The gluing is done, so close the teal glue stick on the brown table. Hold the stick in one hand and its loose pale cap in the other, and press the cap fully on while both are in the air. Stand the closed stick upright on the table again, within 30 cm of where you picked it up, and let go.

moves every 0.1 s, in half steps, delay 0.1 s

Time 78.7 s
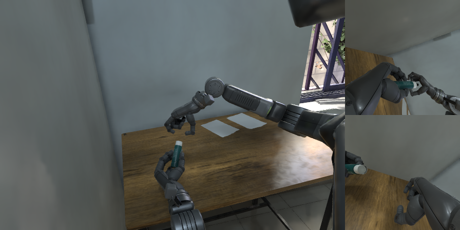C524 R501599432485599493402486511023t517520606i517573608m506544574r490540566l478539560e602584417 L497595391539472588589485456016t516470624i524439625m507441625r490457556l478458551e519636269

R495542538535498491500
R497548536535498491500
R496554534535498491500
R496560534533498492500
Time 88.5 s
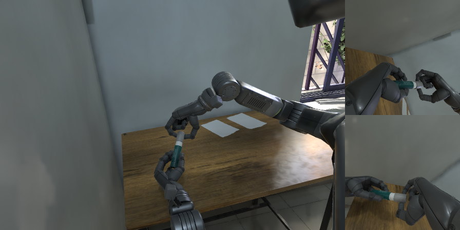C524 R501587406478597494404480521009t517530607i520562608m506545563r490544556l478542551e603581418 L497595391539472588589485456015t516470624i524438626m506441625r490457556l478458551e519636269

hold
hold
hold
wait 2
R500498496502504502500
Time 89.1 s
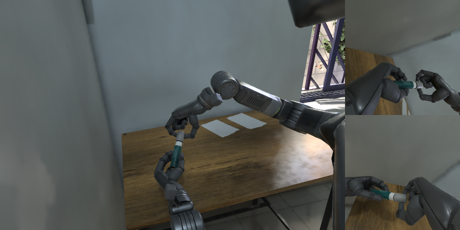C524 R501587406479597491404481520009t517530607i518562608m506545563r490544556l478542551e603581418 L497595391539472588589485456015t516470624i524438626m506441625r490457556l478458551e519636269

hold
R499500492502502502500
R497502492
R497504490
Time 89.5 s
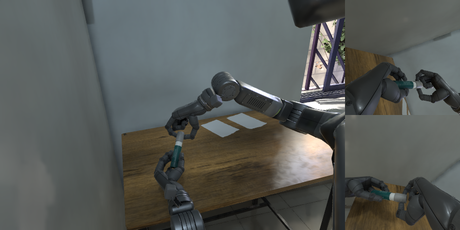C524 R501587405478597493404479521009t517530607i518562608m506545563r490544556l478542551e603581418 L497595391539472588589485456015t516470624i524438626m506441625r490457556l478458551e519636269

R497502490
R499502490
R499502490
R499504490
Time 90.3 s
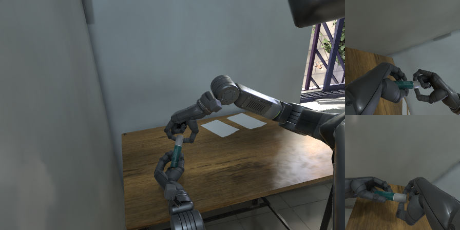C524 R500589403478597493404479521009t517530607i518562608m506545563r490544556l478542551e602582418 L497595391539472588589485456015t515470624i524438625m506441625r490457556l478458551e519636269

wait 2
Rt500503498i501495498
Rt500501500i500499500
Rt500499500i500501500
Rt500498500i500501499
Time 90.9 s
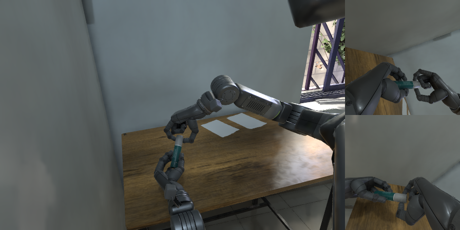C524 R500589403477597493404479521010t517529607i518563609m506545563r490544556l478542551e602582418 L497595391539472588589485456015t515470624i524438625m505441625r490457556l478458551e519636269

Rt500497500i500501499
Rt500496501i500502500
Rt499492500i499509500m500499504r500498504l500499503
Ri499508500m500498507r500499504
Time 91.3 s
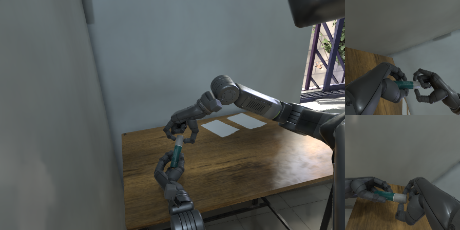C524 R500589403477597493404479521015t517525608i518565608m506545563r490544556l478542551e603582418 L497595391539472588589485456015t515470624i524438625m505441625r490457556l478458551e519636269

Rt500497499m500498508r500498507l501498506
Rm500500506r500499504
R502498496498500500500m500501505r500500503l500500503
R502498496490500503500r500500502l500500502
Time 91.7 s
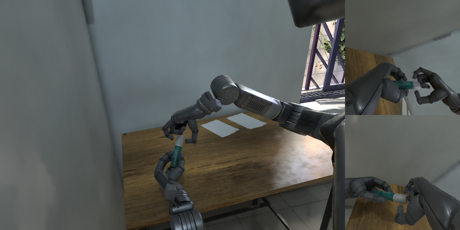C524 R500589403478597493404479521022t516521607i517573608m506543572r490541562l479539557e602582418 L497595391539472588589485456015t515470624i524438625m505441625r490457556l478458551e519636269

R500498496480498503500l500500502
R500498498472496506500r500500502
R500496498469496508500r500500502
R500498498465496509500r500499501
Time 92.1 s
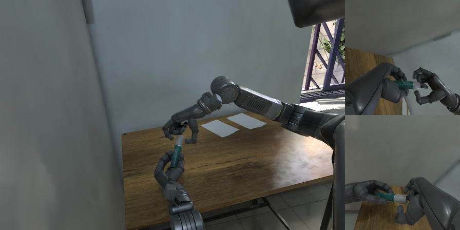C524 R500589402475594478405480522022t517521607i517573608m506544574r490541564l478539559e604583417 L497595391539472588589485456015t515470624i524438625m505441625r490457556l478458551e519636269

R500498496467494508500r500499501
R500498498470496506500
R500498496476498506500
R500498496484498503500
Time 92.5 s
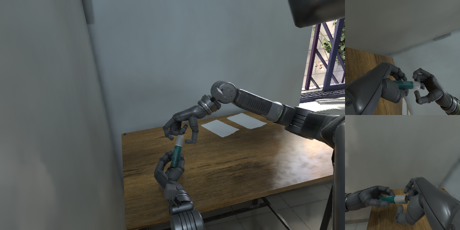C524 R500589401471586457405480524022t517521607i517573608m506544574r490540566l478539559e607586416 L497595391539472588589485456015t515470624i524438625m505441625r490457556l478458551e519636269

R500500496492498503500
hold
R500498496
R500498496500500500500
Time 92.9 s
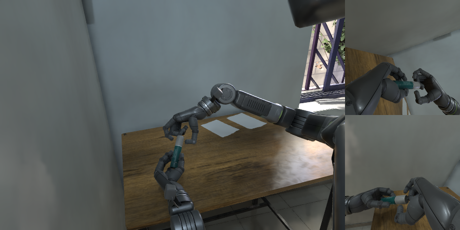C524 R500589401470582452405480524022t517521607i517573608m506544574r490540566l478539559e608587415 L497595391539472588589485456015t515470624i524438625m505441625r490457556l478458551e519636269

hold
hold
Rt501505500i501495500
R502498496
Ri500495500
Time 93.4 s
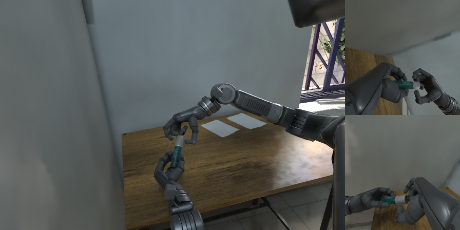C524 R500589401470582452405480524021t517522607i517572608m506544574r490540566l478539559e608587415 L497595391539472588589485456015t515470624i524438625m505441625r490457556l478458551e519636269

Ri500495500
Rt500501500i501495500
Rt499497500i501495500
Ri501495500
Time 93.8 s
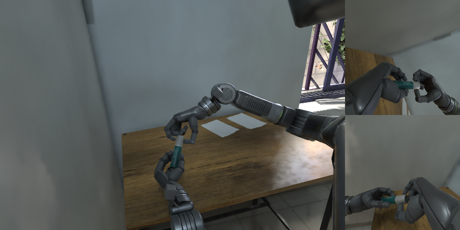C524 R500589401470582452405480524013t518526607i517565608m506544574r490540566l478539559e608587415 L497595391539472588589485456015t515470624i524438625m505441625r490457556l478458551e519636269

Ri500495500
Rt500504498i500497498
Rt501512496i501492495m500500498r500500498l501500498
Rt502518493i503487491m500500497r500500497
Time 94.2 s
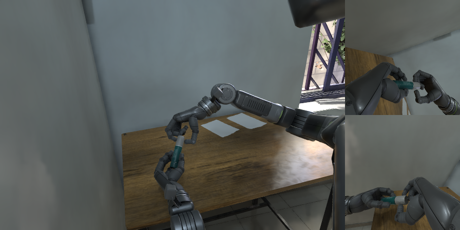C524 R500589401470582452405480524013t517524607i518561608m506544574r490540566l478539559e608587415 L497595391539472588589485456015t514470624i524438625m505441625r490457556l478458551e519636269

Rt502518493i503485491m500500497l501500497
Rt502518493i504482490m500500497r500500497
Rm500500497r500500497l500500498 Lt503475491i498511496m500514493
Rt501517492i502481489m500500497l500500498 Lt503472489i498513495m500515492
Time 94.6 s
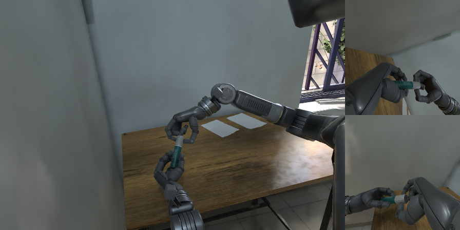C524 R500589401470582452405480524009t518528607i519562608m506544570r490540562l479539556e608587415 L497595391539472588589485456015t514470624i524438625m505441625r490457556l478458551e519636269

R500502494t501517491i504481488m500500497r500500497l500501498 Lt503476491i498511496m500514493
R497506486 Lt503472489i498512496m499515492
R494512478m500500497r500501497l500501498 Lt504469487i497513495m499516492
R492518473 Lt504467486i497514495m499517491
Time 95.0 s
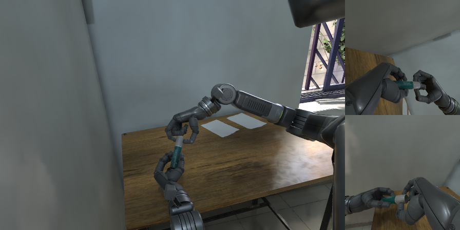C524 R500589401470582452405480525009t517529607i519562609m507544567r491540559l479540554e608587415 L497595391539473588589484456015t514470624i524439625m507441625r490457556l478458551e519636269

R492522467
R492524467m500501498r499501498l500501498 Lt505467486
R494522468 Lt505467486i498514494m496516492
R494522470
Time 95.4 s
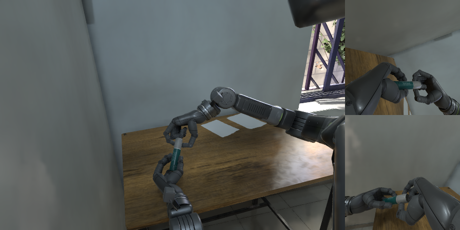C524 R498591398469582452405479525009t516529607i518562608m507545563r490541557l478541552e608588415 L496597390538473588589484457015t513470624i523439625m509441624r490457556l478458551e519636268

R494522470
hold
hold
hold
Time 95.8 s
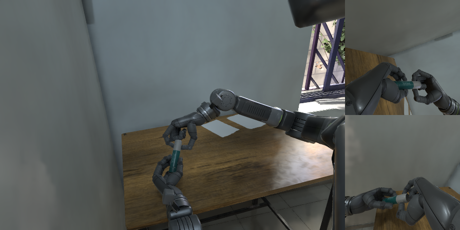C524 R498592397469582453406479525010t516529607i518562608m507546562r490542556l478542551e608589415 L496597389538473588589484457013t513470624i524440624m505444624r490456556l478458551e518637267

R501510482
R503504490
R504498498
R504496504
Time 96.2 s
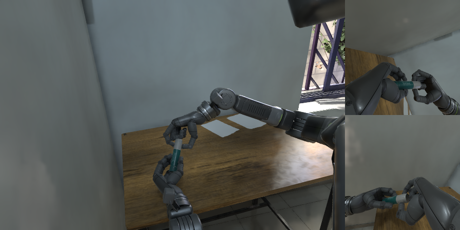C524 R498592398470582452405480525010t516529607i519562608m507546562r490542556l478542551e608589415 L496596390539473588589484456014t513470624i524439624m505444624r490456556l478458551e518636267

R504494506
R504492506
R504492506
R502492504
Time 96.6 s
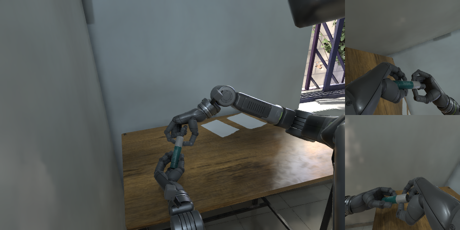C524 R499590399470582452405480524009t517529607i519562608m507545563r490542556l478542551e608588415 L497595391539472588588485456014t513469624i524439624m505443624r490457556l478458551e519636269

R502494502
hold
hold
Lt502484495i499508498m500507497
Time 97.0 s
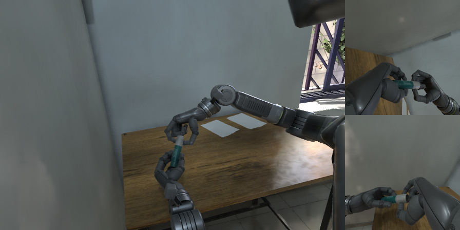C524 R500590400470582452405480524009t517529607i519562608m507545563r490542556l478542551e608587415 L497595391539472588588485456013t514469624i524438625m505443624r490457556l478458551e519636269

Lt500501500i500501500m500501500
Li500499500m500499500
Lt500501500i500499500m500498500
Lt500501500i500498500m500498500
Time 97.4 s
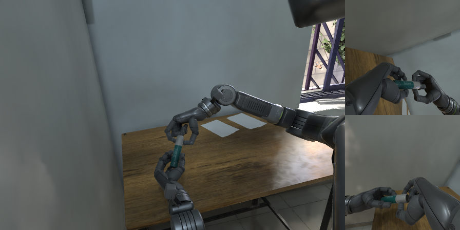C524 R500590400470582452405480524009t517529607i519562608m507545563r490542556l478542551e608587415 L497595391539472588589485456017t514472624i524437625m505442625r490457556l478458551e519636269

Lt500502500i500497500m500497500
Lt500508500i500491500m500489500r500502503l500501503
Lt501512499i500485500m501483500r500501503
Lt501515500i500482500m501480501r500502506l501502506
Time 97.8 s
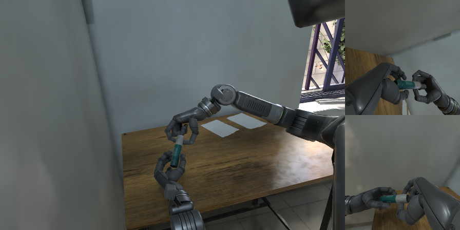C524 R500590400470582452405480524009t517529607i519562608m507545563r490542556l478542551e608587415 L497595391539472588589485456028t514476624i524431625m505435625r490458557l478459552e519636269

Lt501510500i499489500l501501503
Li499496500r500500504
Lr500500502l501501503
Lm501499500r500500502
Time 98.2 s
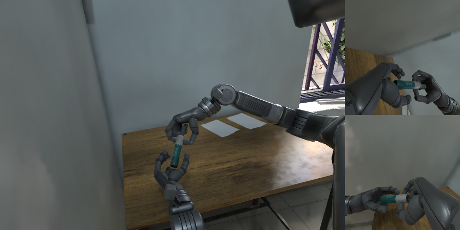C524 R500590400470582452405480524009t517529607i519562608m507545563r490542556l478542551e608587415 L497595391539472588589485456055t515488624i524417625m506418625r490459563l478460556e519636269

Lr500500502
Lr500500502l500500502
Lr500501501
Lr500501501
hold
R502494502
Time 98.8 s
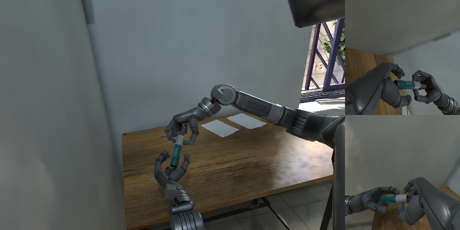C524 R500590400470582452405480524009t517529607i519562608m507545563r490542556l478542551e608587415 L497595391539472588589485456056t515489624i523418625m507418625r490460566l479461560e519636269

R505488508
R508478522
R513468535
R516462553504500498500
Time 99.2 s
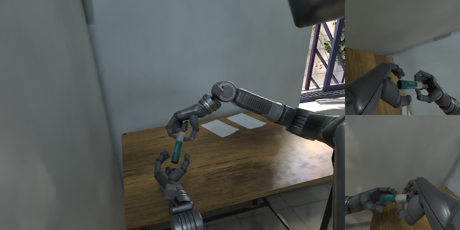C524 R501587403470582452405480524009t517529607i519562608m507545563r490542556l478542551e608586415 L497595391539472588589485456056t515489624i523418625m507418625r490460566l479461560e519636269

R517460571510500497500
R512470579520498495500t501517490i503482489r500501500
R505488574529496490500
R499504564535496487500
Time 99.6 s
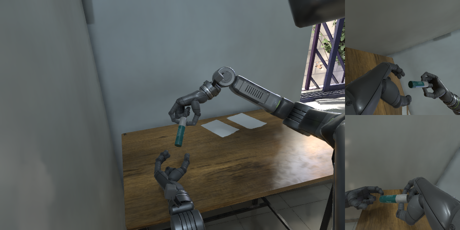C524 R504581419473587460404481522009t517529607i518562608m507545563r490542556l478542551e606582417 L497595391539472588589485456056t515489624i523418625m507418625r490460566l479461560e519636269

R494512557537498489500
R494518551539498489500
R493522547539496489500
R493528543537496487500
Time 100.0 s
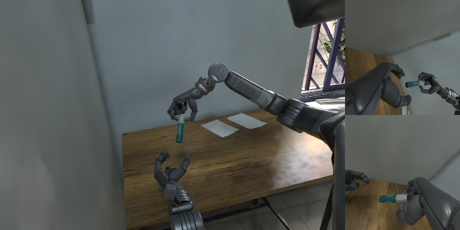C524 R503585432482597483402484515009t516529607i518562608m507545563r490543556l478542551e601580419 L497595391539472588589485456056t515489624i523418625m507418625r490460566l479461560e519636269

R493532539537498489500
R491536537539498489500
R490542535539496489500
R490550533537496489500
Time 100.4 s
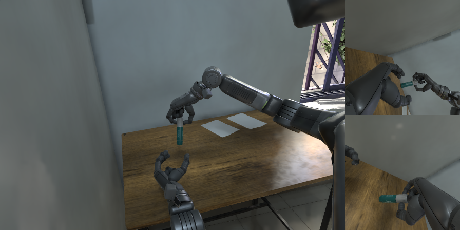C524 R501593441490599509401489509009t516530607i518562608m507545563r490543556l478542551e598579419 L497595391539472588589485456056t515489624i523418625m507418625r490460566l479461560e519636269

R492558531535496489500
R494564525531498490500
R495564516522498494500
R497552508512500497500
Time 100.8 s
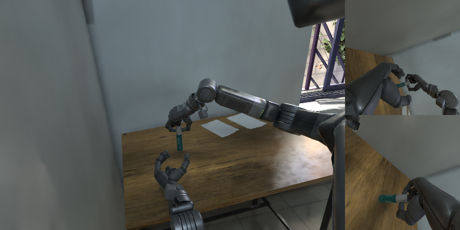C524 R500605448497595532400495505009t516530607i518562608m507545563r490543556l478542551e597582418 L497595391539472588589485456056t515489624i523418625m507418625r490460566l479461560e519636269

R500536504
R500518500502500500500
hold
hold
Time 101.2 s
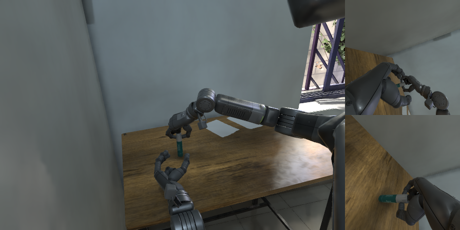C524 R500612450497594535400495504009t516530607i518562608m507545563r490543556l478542551e598585417 L497595391539472588589485456056t515489624i523418625m507418625r490460566l479461560e519636269

hold
hold
hold
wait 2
R502496496506500500500e506494502
